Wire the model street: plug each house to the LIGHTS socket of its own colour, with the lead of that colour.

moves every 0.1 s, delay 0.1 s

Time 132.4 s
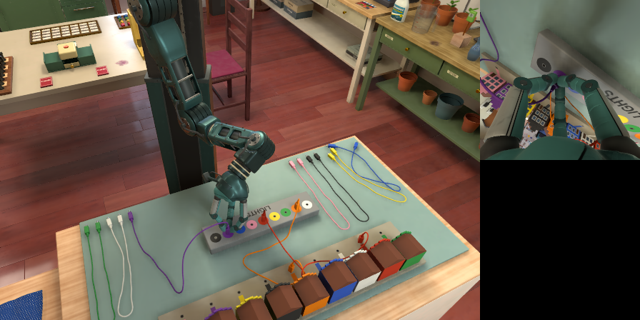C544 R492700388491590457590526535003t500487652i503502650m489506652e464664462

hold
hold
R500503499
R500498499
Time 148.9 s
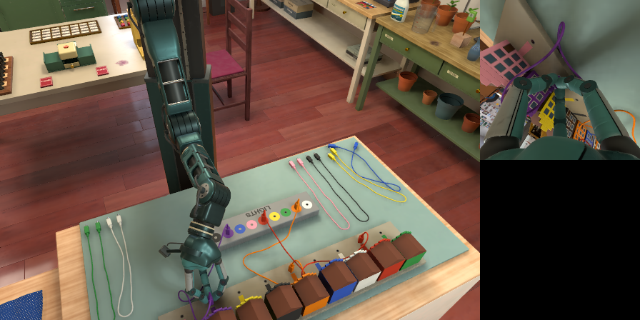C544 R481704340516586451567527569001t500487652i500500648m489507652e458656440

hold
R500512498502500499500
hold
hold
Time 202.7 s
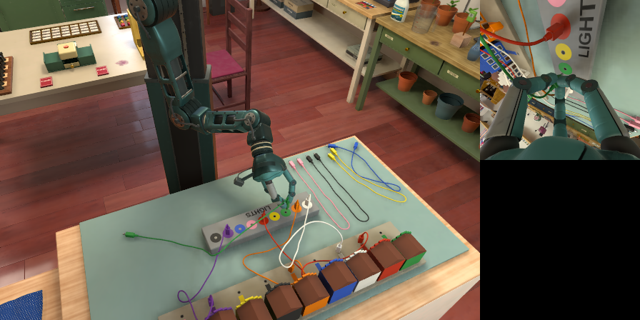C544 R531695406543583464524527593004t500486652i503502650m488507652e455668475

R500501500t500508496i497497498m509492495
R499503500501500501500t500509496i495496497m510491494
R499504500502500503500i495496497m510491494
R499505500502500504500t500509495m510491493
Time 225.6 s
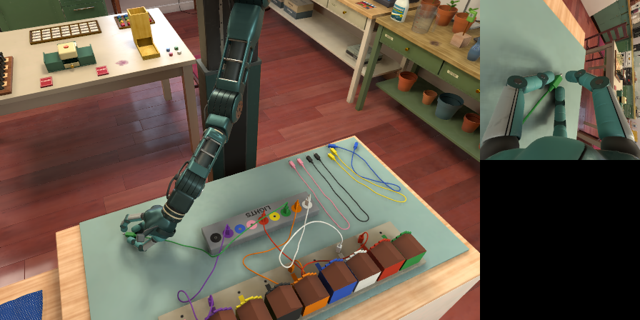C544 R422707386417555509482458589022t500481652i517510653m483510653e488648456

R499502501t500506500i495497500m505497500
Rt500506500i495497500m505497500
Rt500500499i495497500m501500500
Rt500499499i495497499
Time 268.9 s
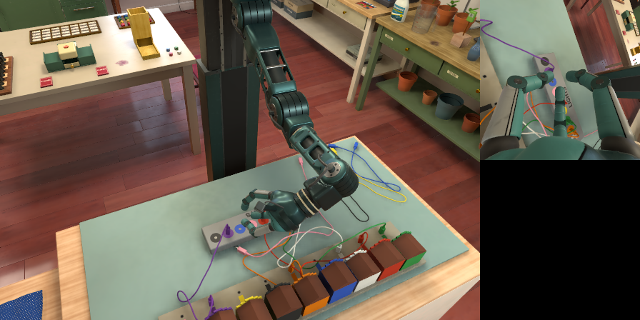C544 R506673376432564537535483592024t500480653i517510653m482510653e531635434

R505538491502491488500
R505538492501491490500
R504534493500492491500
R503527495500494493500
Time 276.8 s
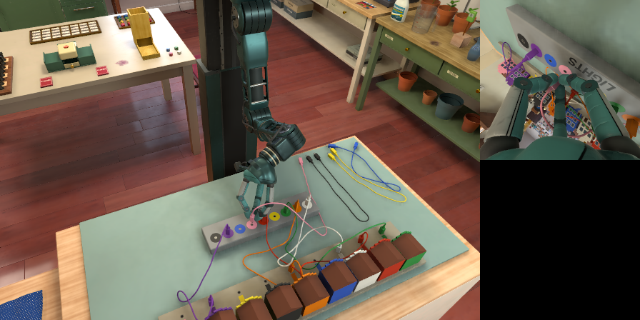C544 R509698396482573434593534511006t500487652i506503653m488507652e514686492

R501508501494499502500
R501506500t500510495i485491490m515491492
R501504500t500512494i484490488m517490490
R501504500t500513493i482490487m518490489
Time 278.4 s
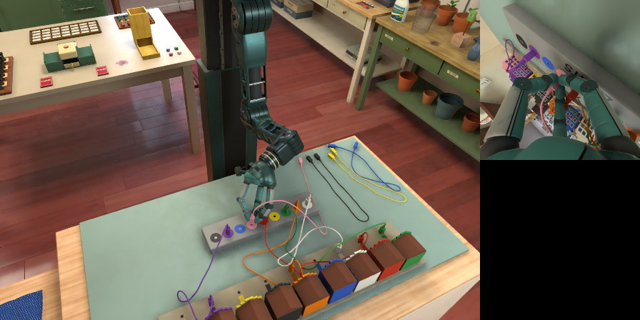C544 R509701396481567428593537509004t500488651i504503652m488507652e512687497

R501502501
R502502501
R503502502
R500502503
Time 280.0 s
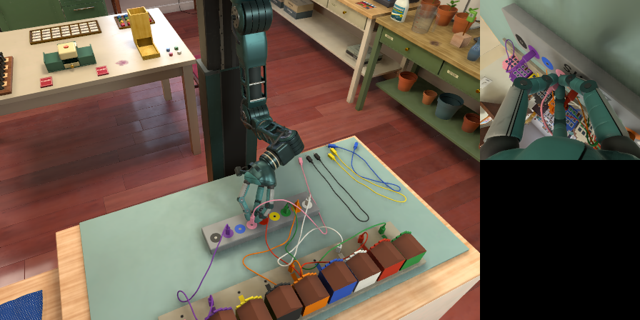C544 R509701396480566427593537509004t500488651i504502652m488507652e512687498

R499514498499500501500
R498514497501500498500t500518490
R497514497504500495500
R498514496506500498500
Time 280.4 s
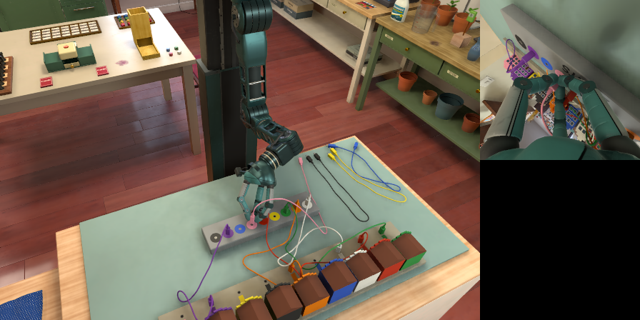C544 R509701397482565426593535508002t500488651i502501652m488507651e512687499

R499513495507500503500
R500514496505500506500
R501515496501500507500
R500515497500500503500
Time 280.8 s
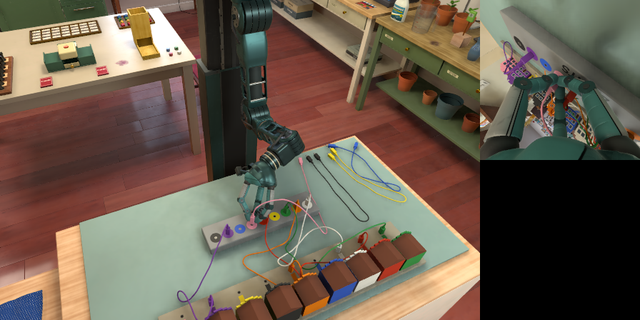C544 R509702397480568430593536509002t500488651i502501652m488507651e513687496

R499515497500499498500
R498515497500499497500
hold
hold
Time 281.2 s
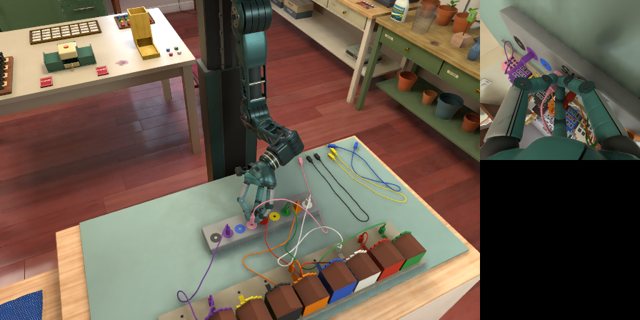C544 R509702397481567428593536508002t500488651i502501652m488507651e512687497

R499515497499500502500t500519489i478487479m526485482
R499516497497499502500t500520488i477487478m527485481
R498516497499499498500
R497515496502499495500
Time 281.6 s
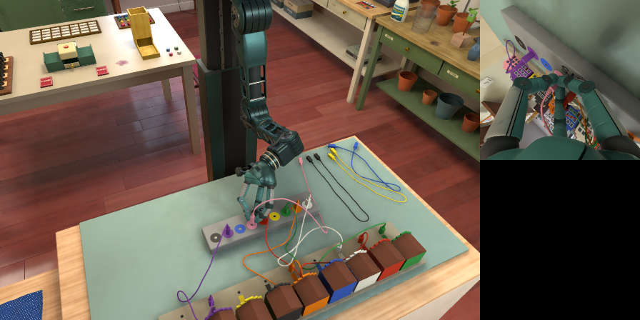C544 R509702397480565426593536507002t500488651i501501652m488507651e512687498

R498515495505500499500
R499515495506500504500
R500515495504500507500
R500516496501499507500
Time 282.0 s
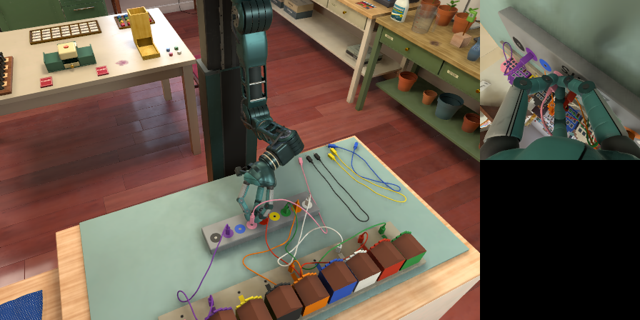C544 R509702397481568430593535509001t500488651i501501651m488507651e512687497

R499516496500499503500
R498516496500499498500
R498516496500500497500
hold
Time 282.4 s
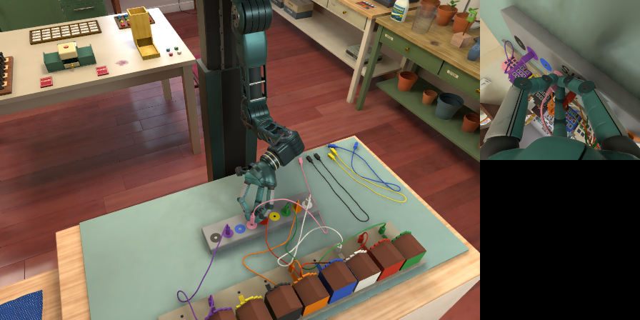C544 R509702397480567428593536509001t500488651i501501652m488507651e512687497

hold
R499513496
R499510496
R499507496
R499504496
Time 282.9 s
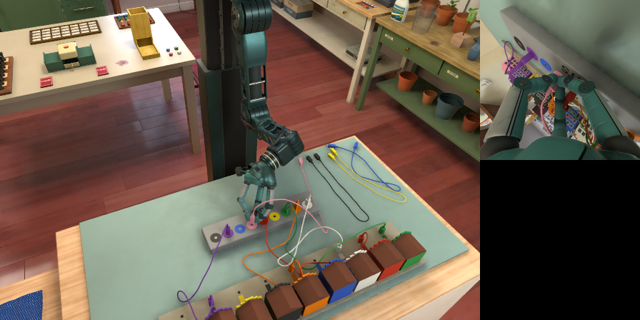C544 R509702397480567429593536508001t500488651i501501652m488507651e512687497

R499501496
R499498496
R499495497
R499493498
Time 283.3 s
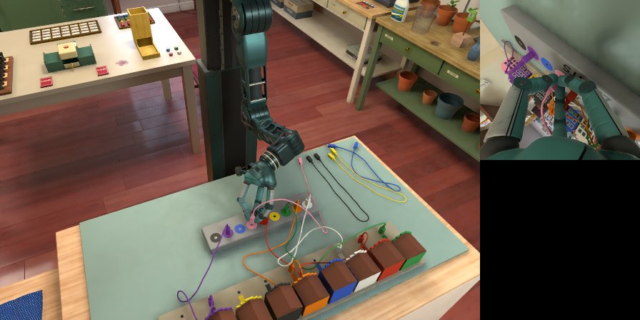C544 R509701396480568429593536509002t500488651i502501652m488507651e512687497

R500491500t500515492i482490485m520488487
R500490500t500514493i483490486m519489488
R500492500
R500496500
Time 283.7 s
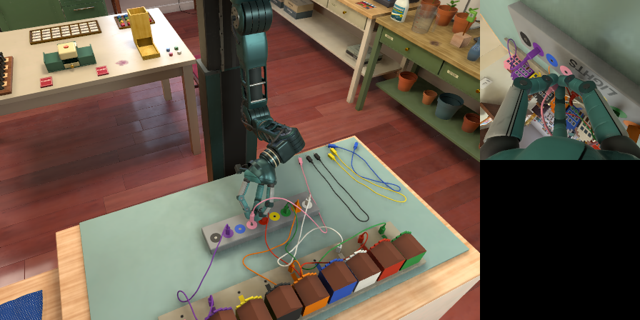C544 R509698396480567429593536509002t500488651i503502652m488507651e513687496

hold
hold
hold
R500502500504500499500
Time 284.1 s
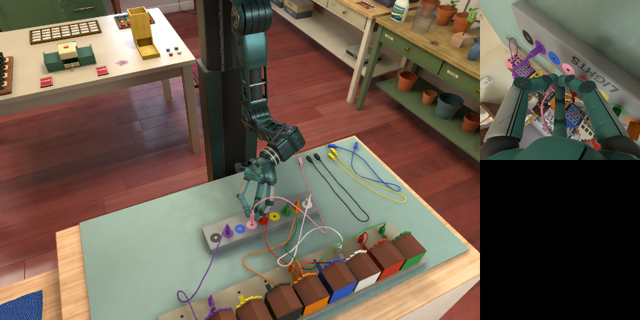C544 R509696396480567429593536509003t500488651i503502652m488507651e513687495

R500504501509500497500
R500505501511500497500
R500506501510500497500
R500506501506500498500
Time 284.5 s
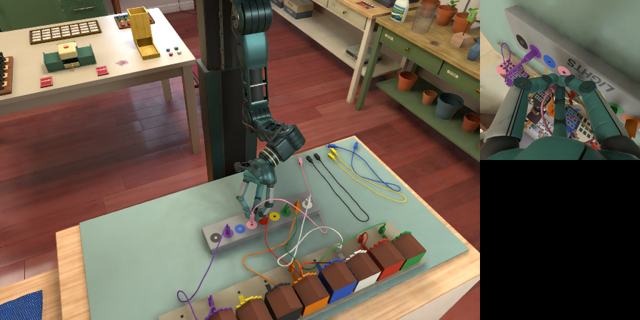C544 R509698396482576437594532513003t500488651i503502652m488507651e514686492

R500506501
R502504500
R502503499
R500502500
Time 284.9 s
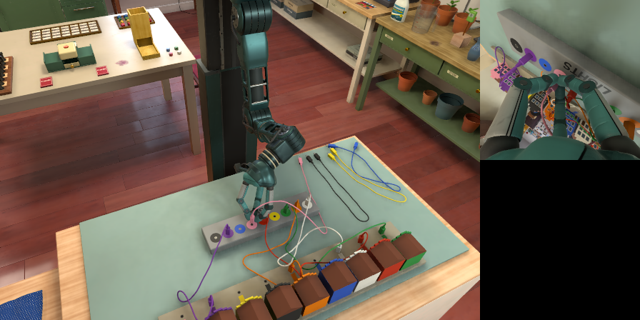C544 R509700396483578440594531514003t500488651i503501652m488507651e514686491

R497502501t500515492i482489485m521488487
R499502500t500518490i479488482m523487485
R502502498t500520489i477487479m526485482
R501503498t500520488i476486478m527485481
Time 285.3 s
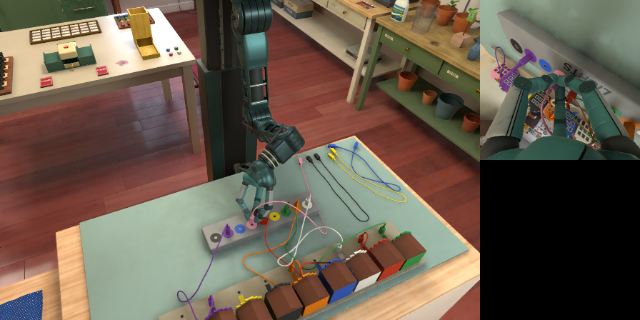C544 R509700396483578440594531514002t500488651i502501652m488507651e514686491

R498503499
R498504499
R499505499
R500505499501500500500
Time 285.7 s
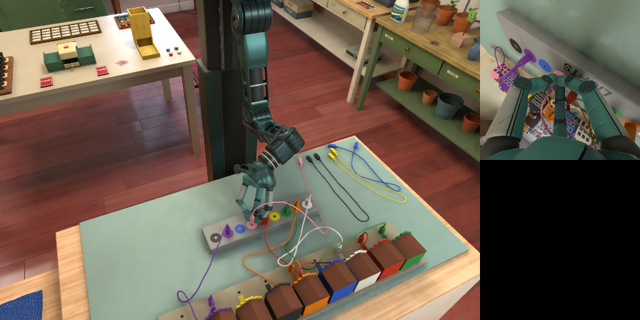C544 R509701396483578440594531514002t500488651i502501652m488507651e514686491

hold
hold
R500506499
R500507499500500500500t500519490i477487480m526485483
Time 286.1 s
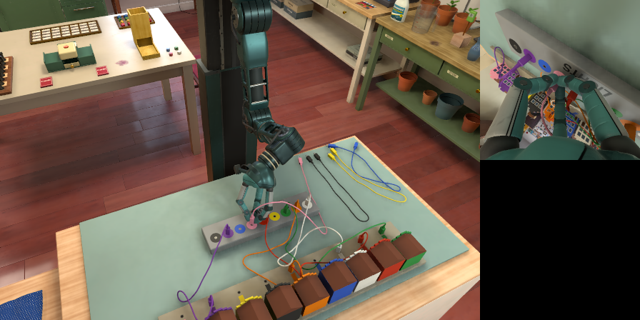C544 R509701396483578440594531514002t500488651i502501651m488507651e514686491

R500509499
R499510499500500500500
R500512499499500501500i478487481m525486483
R499513499499500500500
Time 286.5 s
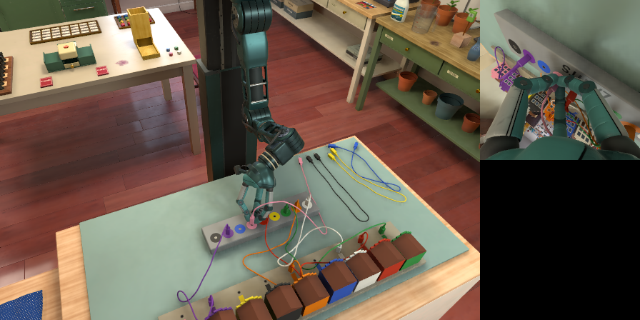C544 R509702396483577438594531513002t500488651i502501651m488507651e514686492

R498512498501500497500
R497512497504500494500
R498512496507500498500
R500512495508500503500
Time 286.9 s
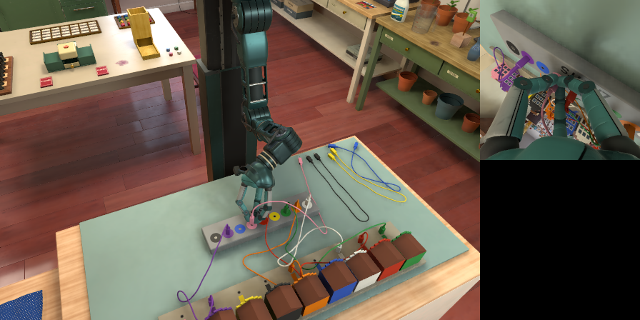C544 R509702396487577437595527513001t500488651i501501651m488507651e513686493

R501513496506500506500
R501513497502499506500
R500513497501499502500
R499513497501500497500
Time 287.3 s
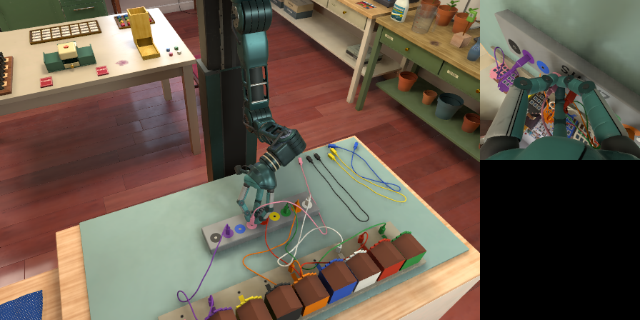C544 R509702396481577439593534514001t500488651i501501651m488507651e514686491

R498513497
hold
R499513497
hold
hold
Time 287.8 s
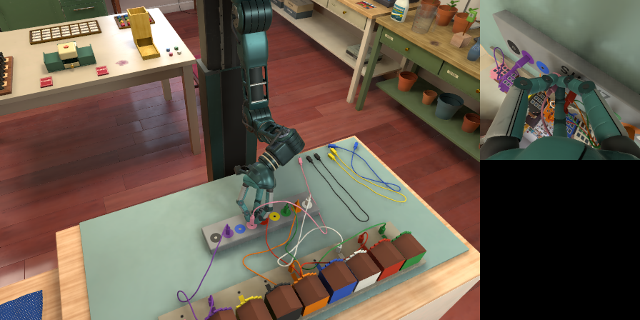C544 R509702396483577439594531513001t500488651i501500651m488507651e514686491

R499514498500500500500t500520489i478487480m526485482
R499514498498499500500
R498514498500499497500
R497514497504500495500
R498514496507500498500
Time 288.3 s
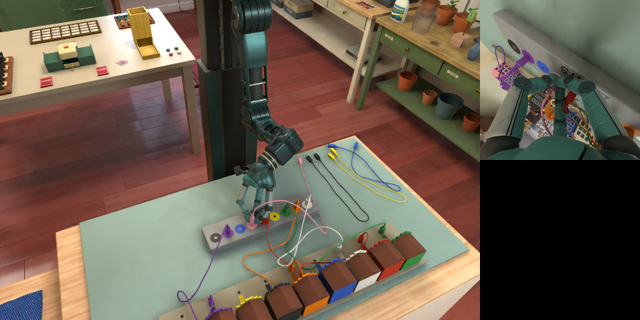C544 R509702396485576436595530513001t500488651i501500651m488507651e513686493

R499513496507500503500
R500514496505500506500
R501514497502500507500
R500514497501499502500
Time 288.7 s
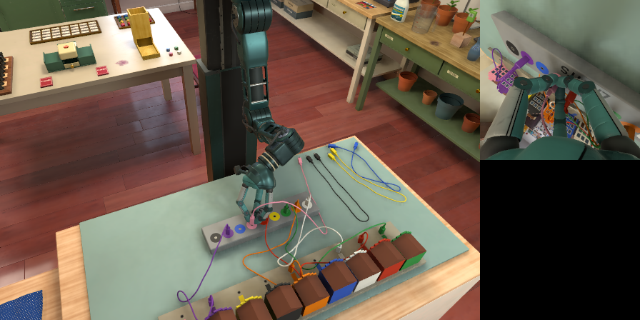C544 R509702396483579441594531514001t500488651i500500650m488507651e514686490

R499514497500499497500
R498514497501500496500
hold
hold
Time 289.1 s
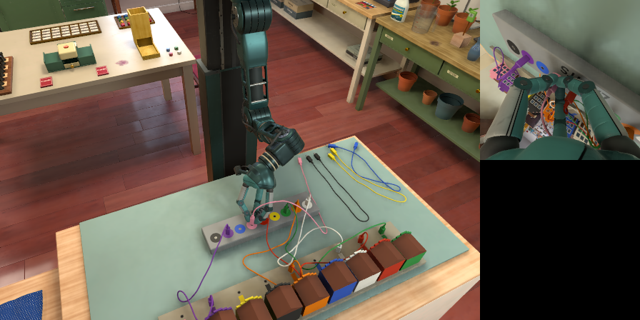C544 R509702396483577439594531514001t500488651i500500650m488507651e514686492

R499515497500500501500t500521488i478487479m527484481
R499515498498500501500
R498515498500499498500
R497515497503499495500
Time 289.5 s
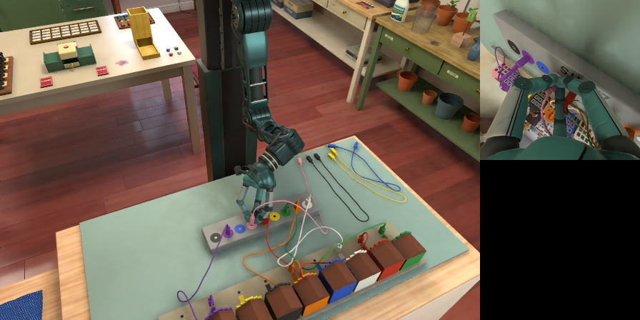C544 R509703397483576437594532512001t500488651i500500651m488507651e513686493

R498514496506500497500
R499514495507500502500
R500515496505500506500
R501515497502500507500
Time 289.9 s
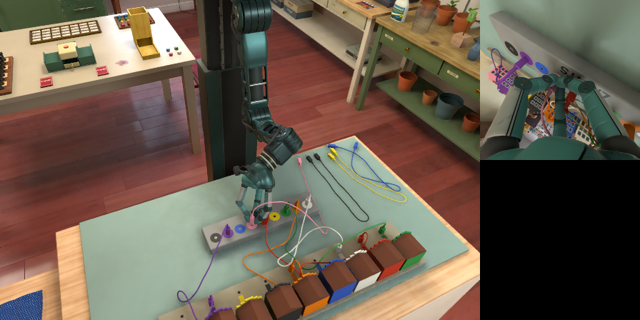C544 R509703396485579440595528514000t500488651i500500650m488507651e514686491

R500515497501500503500
R499515497500499497500
R498515497
hold
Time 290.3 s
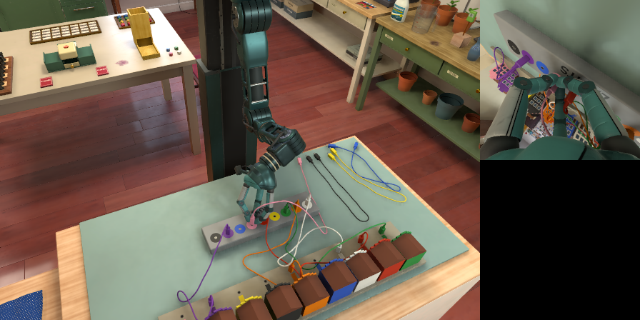C544 R509703396483577439594532514000t500488651i500500650m488507651e514686491

hold
R499506497502500500500
R499498497
R500497498
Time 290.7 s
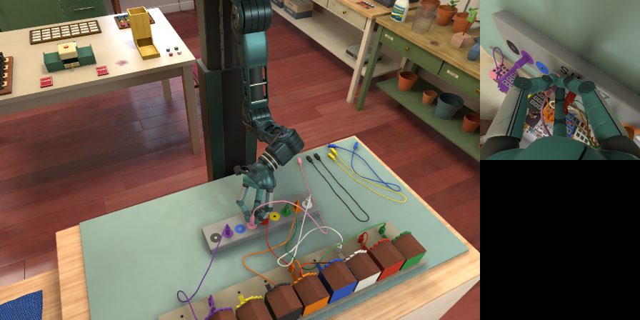C544 R509703396483578439594531514000t500488651i500500650m488507651e514686491

hold
hold
hold
Rt500514492i485491486m520488487
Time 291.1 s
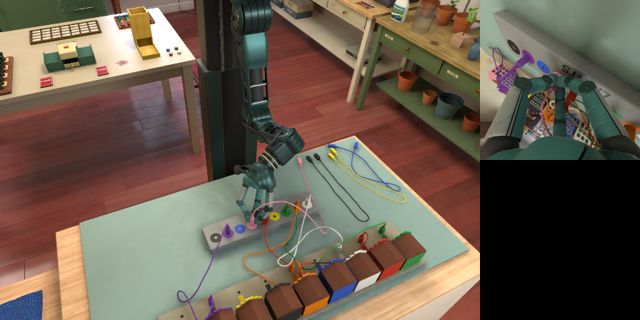C544 R509702396484579441594531514001t500488651i501501651m488507651e514686491

Rt500502498i502501497m506496497
Rt500493501i515508501m496503501
Rt500492501i517510502m494503501
Rt500492501m494504501
